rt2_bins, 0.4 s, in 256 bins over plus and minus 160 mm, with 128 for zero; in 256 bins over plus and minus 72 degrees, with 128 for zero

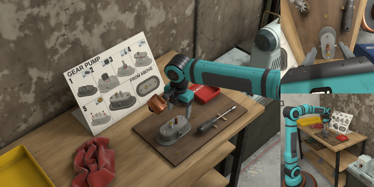R 696 -17 123, -1 -1 -100, -99 13 0, 74. Camera 241 895 1190, 42 -60 -69, -85 -52 -7

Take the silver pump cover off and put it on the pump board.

0 131 139 127 128 128 119 83
